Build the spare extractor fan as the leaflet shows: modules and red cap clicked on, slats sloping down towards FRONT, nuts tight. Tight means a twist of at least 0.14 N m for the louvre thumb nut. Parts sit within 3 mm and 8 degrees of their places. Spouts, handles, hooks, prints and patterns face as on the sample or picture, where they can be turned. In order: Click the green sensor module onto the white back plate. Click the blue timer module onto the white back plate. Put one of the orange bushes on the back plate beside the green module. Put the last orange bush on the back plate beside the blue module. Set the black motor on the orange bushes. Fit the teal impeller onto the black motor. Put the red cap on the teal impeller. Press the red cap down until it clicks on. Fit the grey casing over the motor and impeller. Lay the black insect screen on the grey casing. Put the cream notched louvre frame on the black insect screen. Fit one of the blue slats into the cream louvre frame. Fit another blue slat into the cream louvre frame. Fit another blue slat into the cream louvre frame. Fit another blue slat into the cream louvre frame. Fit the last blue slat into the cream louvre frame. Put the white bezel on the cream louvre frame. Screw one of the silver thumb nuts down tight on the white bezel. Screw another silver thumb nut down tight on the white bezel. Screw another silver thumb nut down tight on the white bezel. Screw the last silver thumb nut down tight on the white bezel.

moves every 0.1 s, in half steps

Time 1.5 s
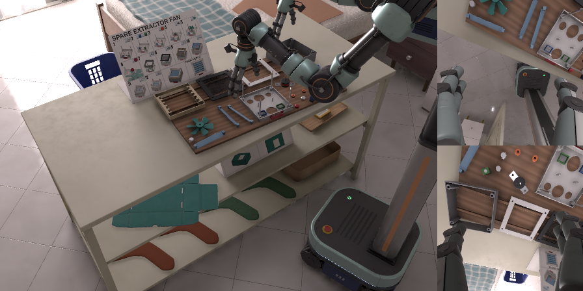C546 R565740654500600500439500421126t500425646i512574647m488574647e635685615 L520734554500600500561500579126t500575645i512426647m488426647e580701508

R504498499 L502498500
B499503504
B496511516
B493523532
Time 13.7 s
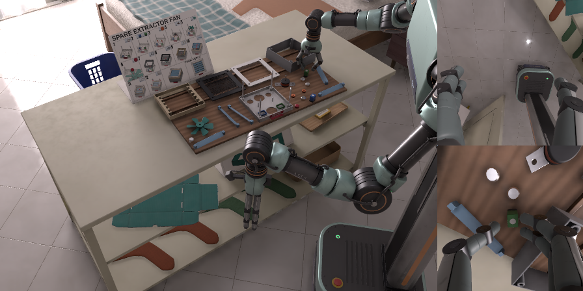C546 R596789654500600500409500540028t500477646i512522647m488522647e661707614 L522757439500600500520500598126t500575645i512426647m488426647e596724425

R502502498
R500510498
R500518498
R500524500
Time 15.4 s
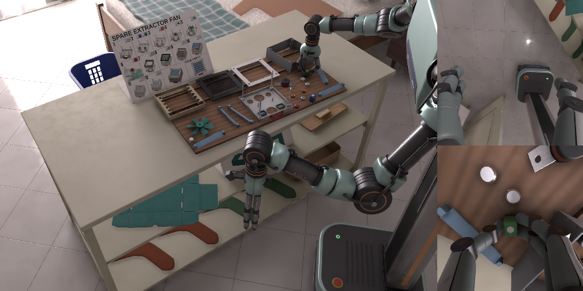C546 R596795654500600500409500540014t500484647i512516647m488516647e658710611 L522757439500600500520500598126t500575645i512426647m488426647e596724425

Rt500524487i500481491m500481491
Rt500526485i500480490m500480490
Rt500526486i500479491m500479491
hold
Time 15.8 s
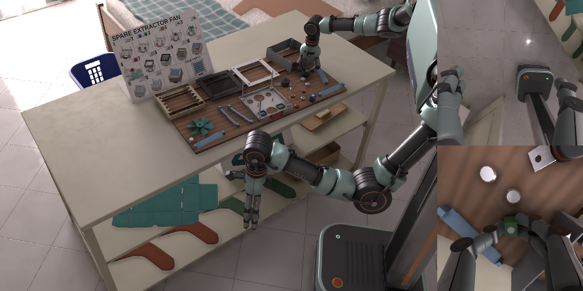C546 R596795654500600500409500540012t500486645i512515646m488515646e658710611 L522757439500600500520500598126t500575645i512426647m488426647e596724425

hold
R501486496
R498474492
R489462478500506500500
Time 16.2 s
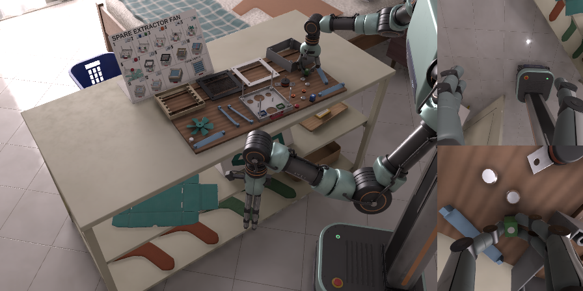C546 R596793654500600500409500540012t500486645i512515647m488515647e659710612 L522757439500600500520500598126t500575645i512426647m488426647e596724425

R477452460500512500500
R464450438500516500500
R449448419500522500500
R443452408500526500500
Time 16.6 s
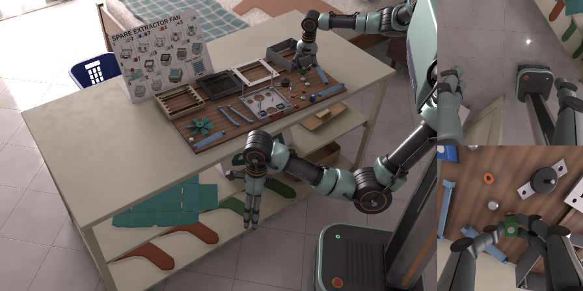C546 R588783641500600500414500551012t500486645i512515647m488515647e660710611 L522756439500600500520500598126t500575645i512426647m488426647e596724425

R443454408502526500500
R443454408500526500500
R443454408500526502500
R442454406500526502500
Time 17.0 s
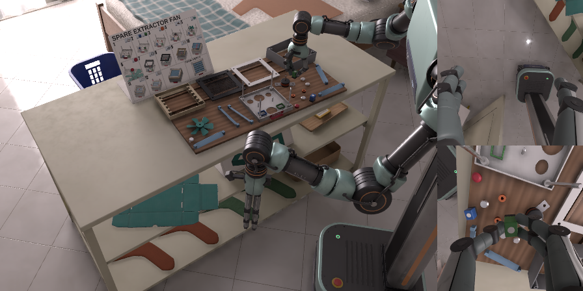C546 R577774624500600501424499565012t500486645i512515647m488515647e653718602 L522757439500600500520500598126t500575645i512426647m488426647e596724425

R443458408500524500500
R442474406500524500500
R445498410500526500500
R465546442500526500500
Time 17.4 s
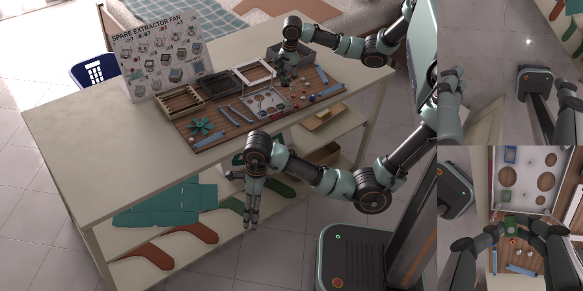C546 R563768602500600501440499580012t500486645i512515647m488515647e639726585 L522757439500600500520500598126t500575645i512426647m488426647e596724425

R486584474500524500500
R501590494500516500500
R504576499500510502500
R502552502
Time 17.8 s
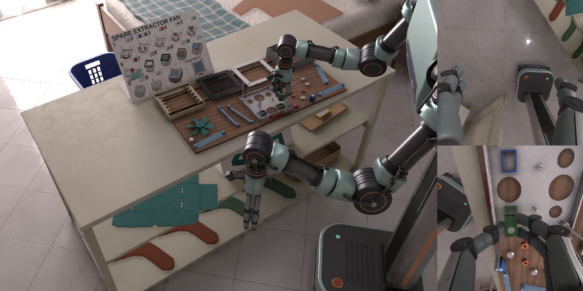C546 R560784599500600501450499587012t500486645i512515647m488515647e638728578 L522757439500600500520500598126t500575645i512426647m488426647e596724424

R502534500
R502514500
hold
hold
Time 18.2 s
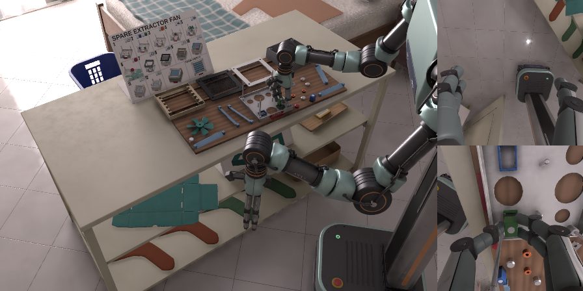C546 R561791599500600502451498587012t500486645i512515647m488515647e638729577 L522757439500600500520500598126t500575645i512426647m488426647e596724424

R502498500
hold
R502498500500502500500
hold
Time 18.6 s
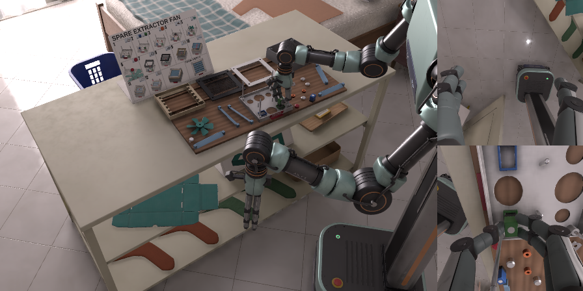C546 R561791599500600502452498588012t500486645i512515647m488515647e638729577 L522757439500600500520500598126t500575645i512426647m488426647e596724424

R500500500500502500500
R500502500
R502502500
R502504500
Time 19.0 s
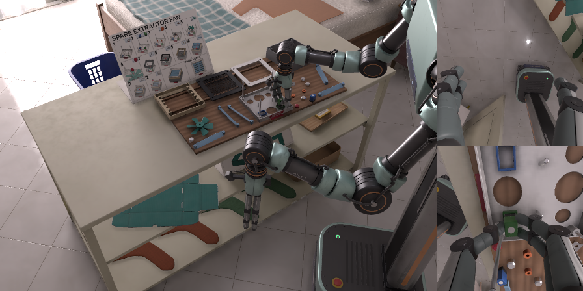C546 R560791599500600502453498588012t500486645i512515647m488515647e638728577 L522757439500600500520500598126t500575645i512426647m488426647e596724424

R502508500
R502510500
R502510500t500524487i500478490m500478490
R504510499
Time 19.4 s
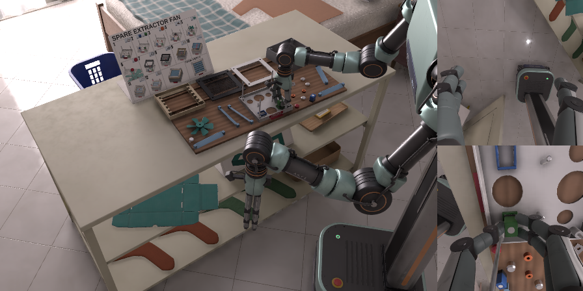C546 R560793599500600502453498588012t500486645i512515646m488515646e637728577 L522757439500600500520500598126t500575645i512426647m488426647e596724424

R504514499
R504516499
R504518499
hold
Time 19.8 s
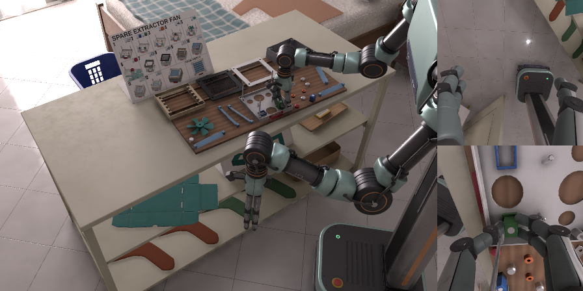C546 R560794599499600502453498588011t500486645i512515646m488515646e637728576 L522757439500600500520500598126t500575645i512426647m488426647e596724425

R504512499
hold
hold
R502504500
R504496499t500519492i500484494m500484494
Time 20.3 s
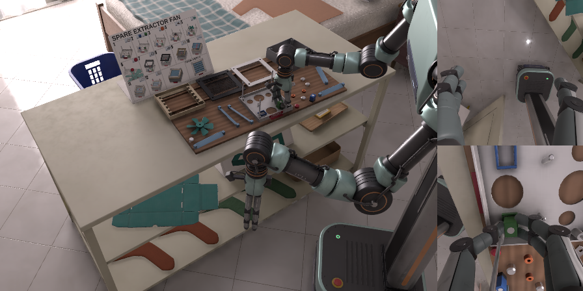C546 R560794599499600502453498588012t500486645i512515646m488515646e637729576 L522757438500600500520500598126t500575645i512426647m488426647e596724425

R502494500t500507497i500494498m500494498
Rt500499500i500501500m500501500
Rt500498500i500502500m500502500
R504496499t500498500i500503500m500503500
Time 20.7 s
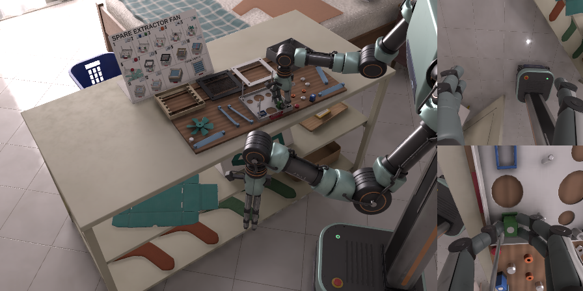C546 R560794599500600502453498588017t500483646i512517647m488517647e637729576 L522757439500600500520500598126t500575645i512426647m488426647e596724424

Rt500498499i500503499m500503499
hold
Rt500498500i500501500m500501500
Rt500498500
hold
Rt500498500
Rm500501500
Ri500501500
hold
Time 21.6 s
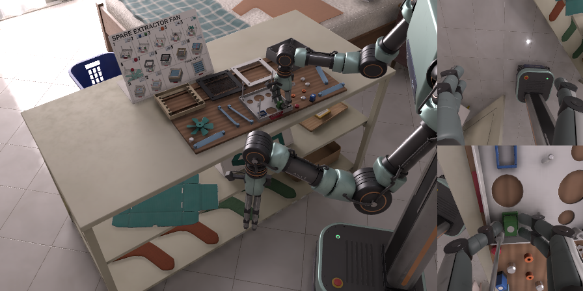C546 R561794599500600502453498588024t500479645i512520646m488520646e637729576 L522757439500600500520500598126t500575645i512426647m488426647e596724424

hold
R500500502
hold
hold
hold
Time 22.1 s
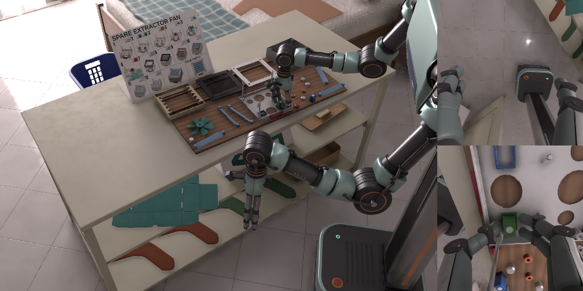C546 R560794599500600502453498588024t500479645i512520646m488520646e637728577 L522757439500600500520500598126t500575645i512426647m488426647e596724424

R502486500t500498500i500502500m500502500
R502472500
R502450500500498502500
R504432499500494500500
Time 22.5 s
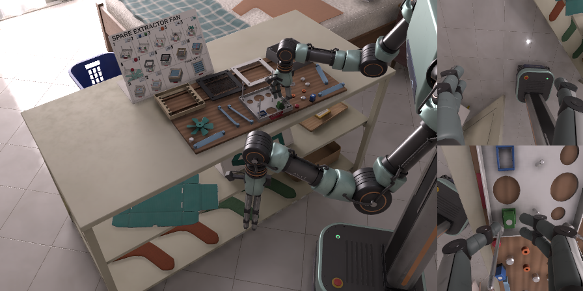C546 R560787599499600502451498587027t500478645i512522646m488522646e638728578 L522757439500600500520500598126t500575645i512426647m488426647e596724424

R504410499500488500500
R507396503500482500500
R535418511500478498500
R566452520498478498500
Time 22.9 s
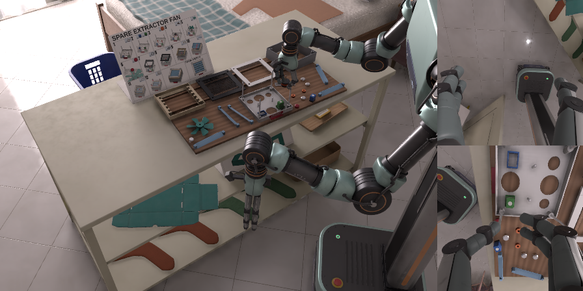C546 R563770600499600502442498581028t500477645i512522646m488522646e641727583 L522757439500600500520500598126t500575645i512426647m488426647e596724424

R588506526498478498500
R597544530498478498500
R597562530498478498500
R590562527498478500500
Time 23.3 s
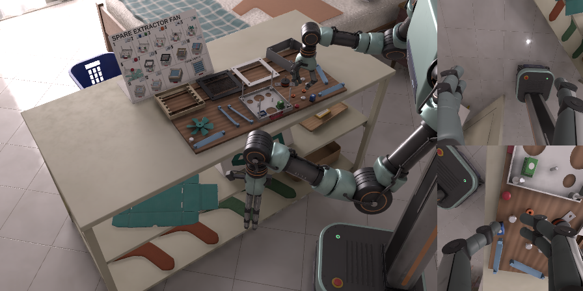C546 R585778607500600500428500569028t500477645i512522646m488522646e661723595 L523756439500600500520500598126t500575645i512426647m488426647e596724424

R577558522500480500500
R557548516500486500500
R537536510500492500500
R522526505
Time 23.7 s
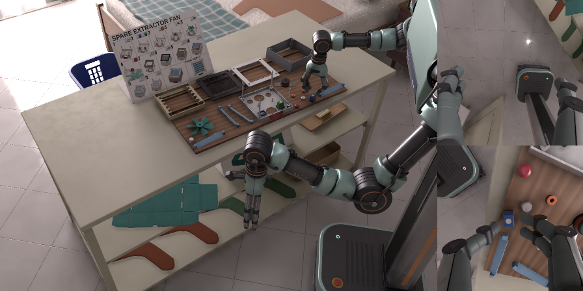C546 R595787610500600500422500562028t500477645i512522646m488522646e674718599 L522757439500600500520500598126t500575645i512426647m488426647e596724425

R511512502
hold
hold
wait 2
R503504495
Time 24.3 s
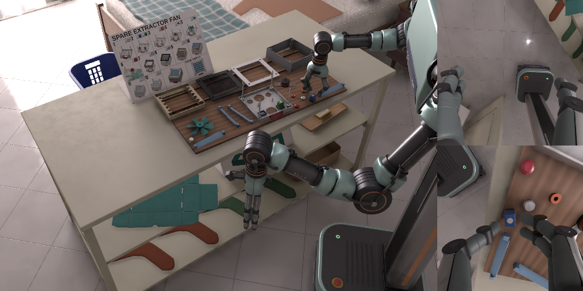C546 R596789610500600500422500562028t500477645i512522646m488522646e675718599 L522757439500600500520500598126t500575645i512426647m488426647e596724425

R505510495500498500500
R505518495
R502524498
R500522500
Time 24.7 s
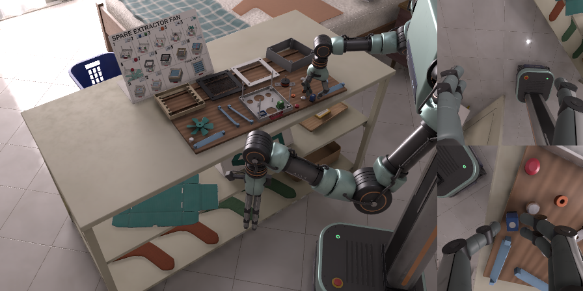C546 R597792610500600500421500561028t500477645i512522646m488522646e674720597 L522757439500600500520500598126t500575645i512426647m488426647e596724425

R502512500
R502504500
hold
hold
Rt500503500i500496500m500496500
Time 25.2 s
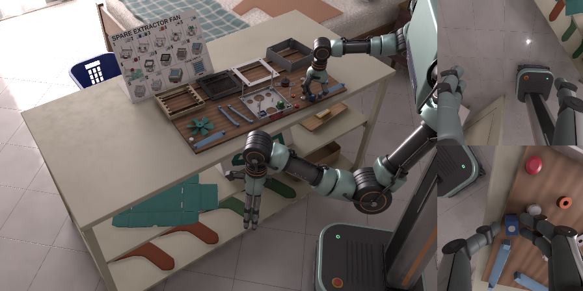C546 R597795610500600500421500561028t500477645i512522646m488522646e674721596 L522757439500600500520500598126t500575645i512426647m488426647e596724425

Rt500504500i500495500m500495500
hold
Rt500504500i500495500m500495500
Rt500504500i500495500m500495500
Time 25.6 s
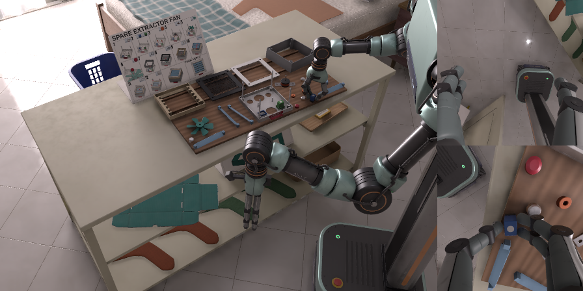C546 R597795610500600500421500561020t500481645i512518646m488518646e674721596 L522757439500600500520500598126t500575645i512426647m488426647e596724425

Ri500495500m500495500
Rt500499500i500498500m500498500
Rt500509496i500493497m500493497
Rt500519492i500486494m500486494
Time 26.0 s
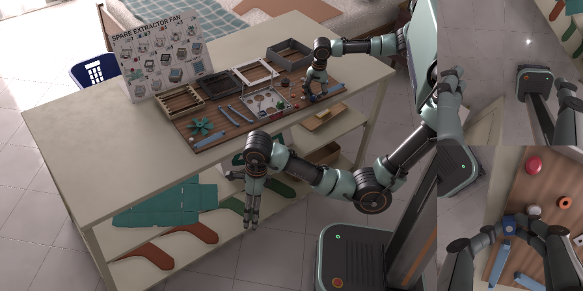C546 R597795610500600500421500561014t500483645i512514646m488514646e674721596 L522757439500600500520500598126t500575645i512426647m488426647e596724425

Rt500526487i500481491m500481491
Rt500524488
Rt500524488i500480491m500480491
hold
hold
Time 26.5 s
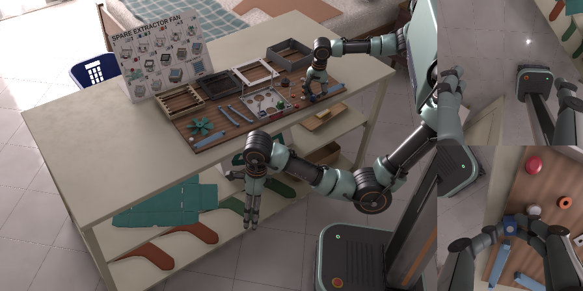C546 R597795610500600500421500561012t500485644i512514646m488514646e674721596 L522757439500600500520500598126t500575645i512426647m488426647e596724425

R502488498
R502472498
R502450500500502500500
R498430500500506500500
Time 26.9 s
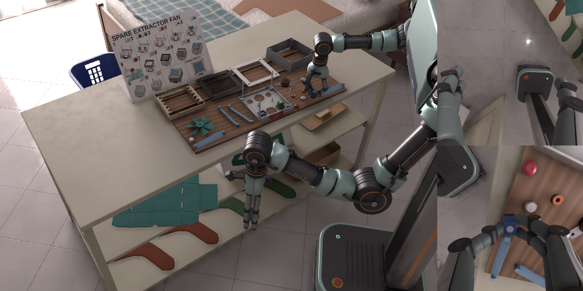C546 R596787610500600500422500562012t500485644i512514646m488514646e675718599 L522757439500600500520500598126t500575645i512426647m488426647e596724425

R479412498500510500500
R454412498500514500500
R421434497500516500500
R394464493500518500500
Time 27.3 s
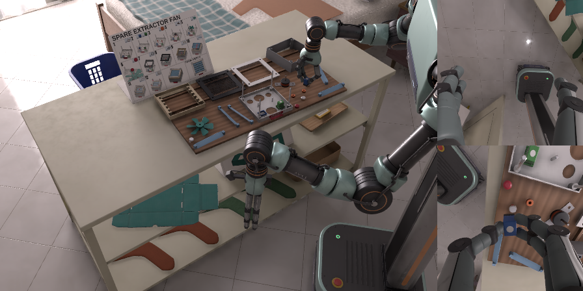C546 R584772609499600500429499570012t500485644i512514646m488514646e666718602 L522756439500600500520500598126t500575645i512426647m488426647e596724425

R381490492500518500500 L500500498
R379506490500516500500
R383514491502516500500
R383516491502518500500
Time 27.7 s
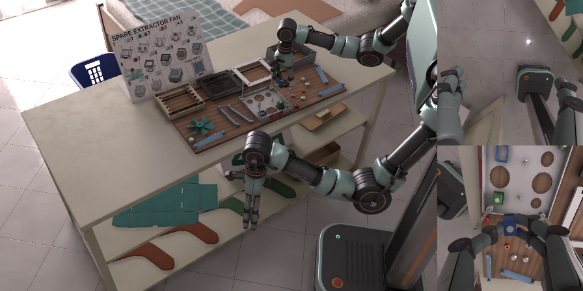C546 R558773608501600500439500579012t500485644i512514646m488514646e637724588 L522757439500600500520500598126t500575645i512426647m488426647e596724425

R386522486502518502500
R392528477502516502500
R426538451502516502500
R462546431502516502500
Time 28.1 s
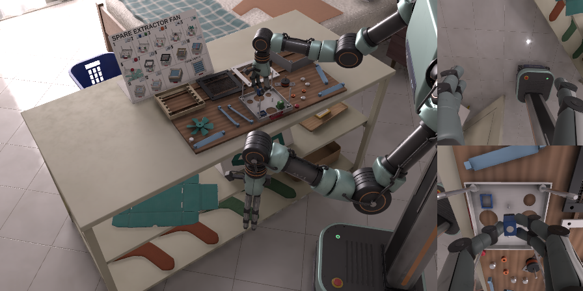C546 R538781599501600500449500586012t500485644i512514646m488514646e614718578 L522757439500600500520500598126t500575645i512426647m488426647e596724424

R500548428502516502500
R522540442500512502500
R522534462500508502500
R512526481
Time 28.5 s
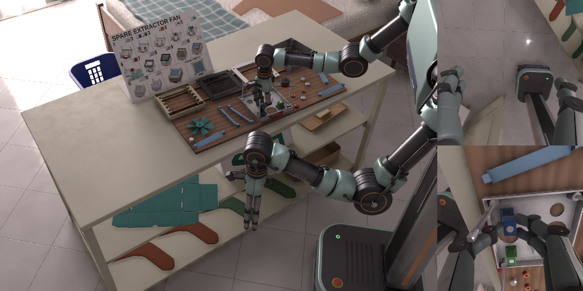C546 R540789589500600501456499590012t500485644i512514646m488514646e617722569 L523757438500600500520500598126t500575645i512426647m488426647e596724424

R505516493
hold
hold
R504496499
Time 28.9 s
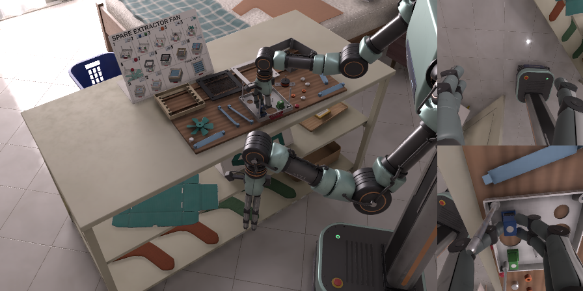C546 R540790588500600501456499590012t500485644i512514646m488514646e617722568 L522757439500600500520500598126t500575645i512426647m488426647e596724424

hold
hold
R502502500
R502506500
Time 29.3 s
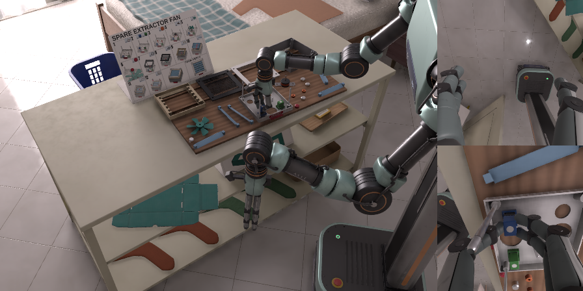C546 R540791588500600501456499590012t500485644i512514646m488514646e617722568 L522757439500600500520500598126t500575645i512426647m488426647e596724424

R502508502
R502508502
R502508500
R502510500
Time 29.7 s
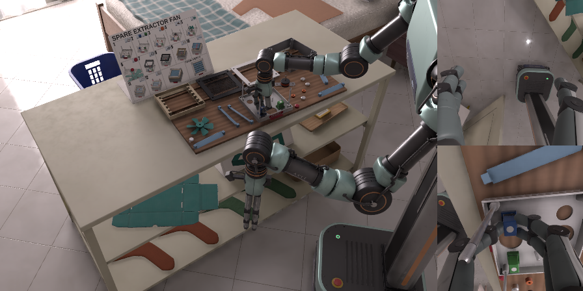C546 R540793588500600501456499590012t500485644i512514646m488514646e617722568 L522757439500600500520500598126t500575645i512426647m488426647e596724424

R502512500
R502516500
R504518499
R504518499
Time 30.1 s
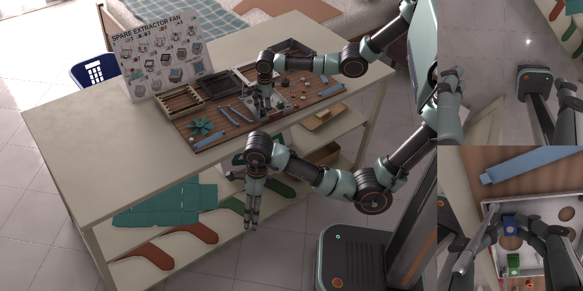C546 R540794588500600501456499590012t500485644i512514646m488514646e616721568 L522757438500600500520500598126t500575645i512426647m488426647e596724425

hold
hold
R504504499
R504496499t500518492i500485494m500485494
Rt500506498i500495498m500495498
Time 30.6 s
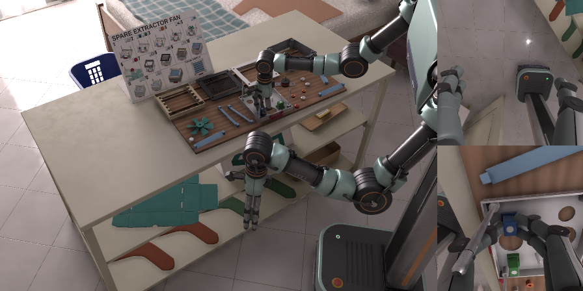C546 R540794588500600501456499590012t500485644i512514646m488514646e617722568 L522757439500600500520500598126t500575645i512426647m488426647e596724425

Rt500499500i500501500m500501500
R504496499t500498500i500502500m500502500
Rt500497500i500502500m500502500
hold
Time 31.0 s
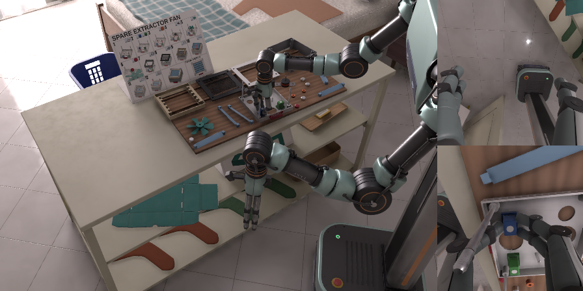C546 R540794588500600501456499590017t500482645i512516646m488516646e617722568 L522757439500600500520500598126t500575645i512426647m488426647e596724424

hold
Rt500501500i500502500m500502500
Rt500499500
Ri500502500m500502500
Ri500502500m500502500
Rt500499501
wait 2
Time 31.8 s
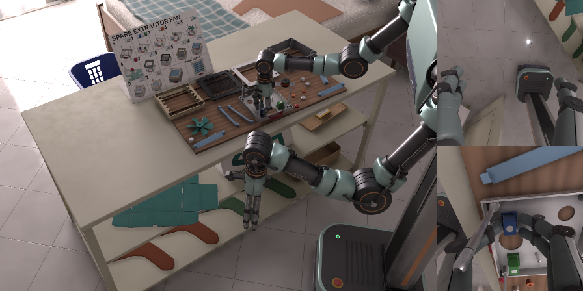C546 R540794588500600501456499590023t500480645i512519646m488519646e617722568 L522757439500600500520500598126t500575645i512426647m488426647e596724424

R502494500
R502486500
R502478500
R502472502
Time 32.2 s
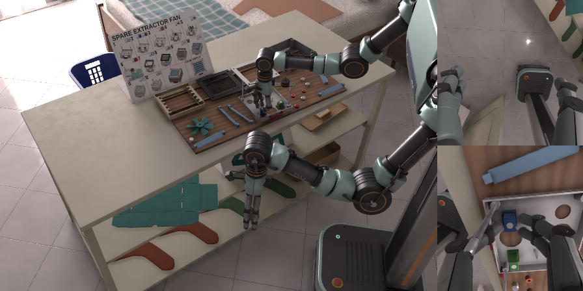C546 R540790588500600501456499590023t500480646i512520646m488520646e617722568 L522757439500600500520500598126t500575645i512426647m488426647e596724424

R502476502
R502482500
hold
hold
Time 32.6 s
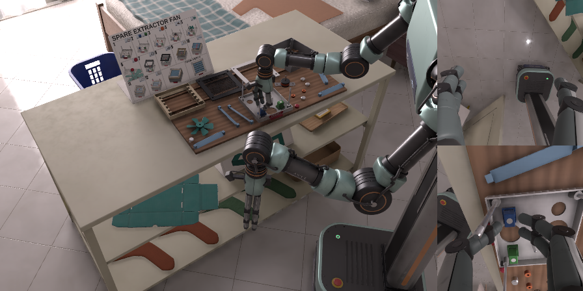C546 R540788588500600501456499590023t500480646i512520646m488520646e618722568 L522757439500600500520500598126t500575645i512426647m488426647e596724424

hold
Rt500497501i500503501m500503501
Rt500484504i500516504m500516504
Rt500466505i500530504m500530504
Rt500453500i500545500m500545500
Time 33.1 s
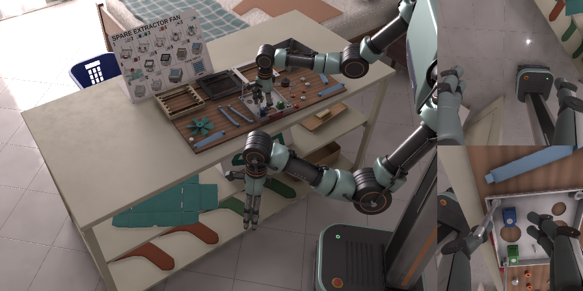C546 R540788588500600501456499590065t500458651i512539651m488539651e618722568 L522757439500600500520500598126t500575645i512426647m488426647e596724424

Rt500462496i500537497m500537497
Rt500477495i500527495m500527495
Rt500488496
hold
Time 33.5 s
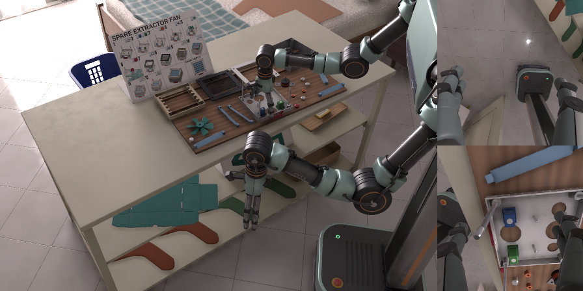C546 R540788588500600501456499590126t500427646i512571647m488571647e618722568 L522757439500600500520500598126t500575645i512426647m488426647e596724424

hold
R502494500t500499500
R502490502i500501500m500501500
R504484501t500501500
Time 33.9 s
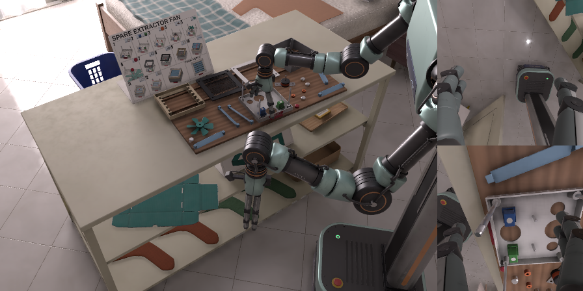C546 R540787588500600501456499590126t500424645i512574646m488574646e618722568 L522757439500600500520500598126t500575645i512426647m488426647e596724424

R507480503
R509474504
R512470508500498500500
R520470514500496500500
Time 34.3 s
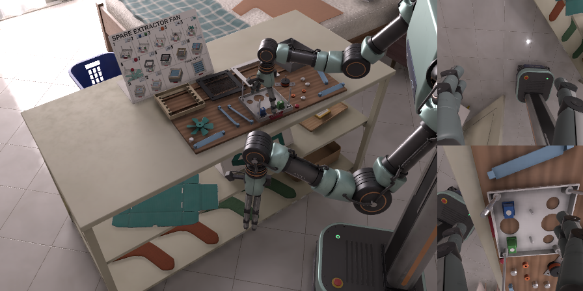C546 R542781589500600501455499589126t500425645i512574646m488574646e619723569 L522757439500600500520500598126t500575645i512426647m488426647e596724424

R529472520500496500500
R539478526500496500500
R544482531500496500500
R549490534500496500500
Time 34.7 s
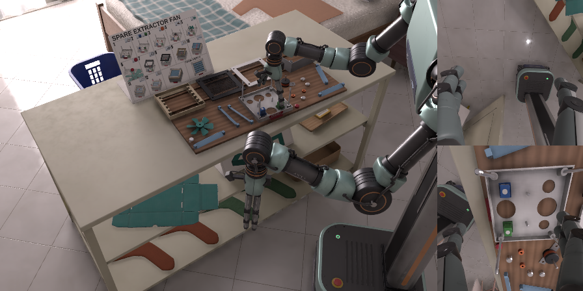C546 R550777595500600501452499588126t500425645i512574646m488574646e626725574 L522757439500600500520500598126t500575645i512426647m488426647e596724424

R551496536500494500500
R553500537500494500500
R551502538500496500500
R549504536500496500500
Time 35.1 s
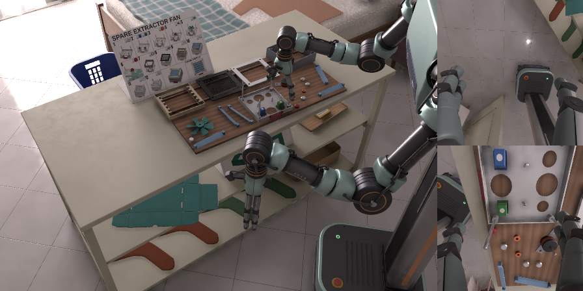C546 R560777603499600501449498586126t500425645i512574646m488574646e637726582 L522757439500600500520500598126t500575645i512426647m488426647e596724424

R549506536500494500500t500505500i500495500m500495500
R551508536500494500500t500513500i500487500m500487500
R551508536500496500500
R551508536500496500500t500510500i500488500m500488500
